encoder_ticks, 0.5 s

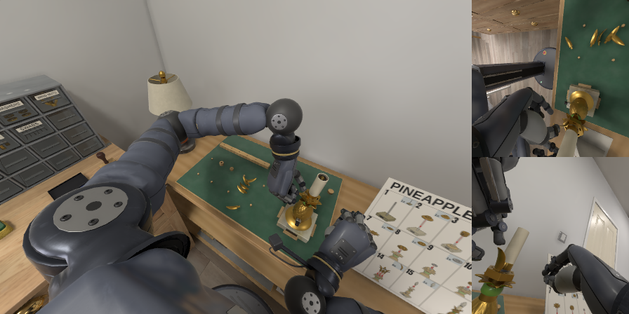R joints 47 22 -99 128 -60 -115 92, 440 -46 203, 89 -2 -45, 43 -25 87, 0, tips 15 43 124, 24 50 125, 6 51 125, -10 42 61, -22 40 55. L joints 72 44 -64 122 100 -91 -140, 412 80 223, 37 -63 -69, 73 -26 63, 12, tips 15 -28 124, 15 -65 125, 7 -44 74, -10 -40 66, -22 -40 59. Torso joints 659. Base. Camera 113 51 612, 55 44 -71, 63 -78 0
2577,2299,922,3504,1364,739,3090,0,15,43,124,24,50,125,6,51,125,-10,42,61,-22,40,55,2872,2551,1323,3442,3182,1016,453,12,15,-28,124,15,-65,125,7,-44,74,-10,-40,66,-22,-40,59,659,0,0,2048

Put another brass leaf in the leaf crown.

2577,2300,923,3504,1365,739,3091,1,15,45,122,23,48,124,6,49,124,-10,42,60,-22,40,55,2878,2606,1355,3491,3227,1003,458,11,16,-28,124,15,-66,125,7,-44,74,-10,-40,66,-21,-40,59,659,0,0,2048
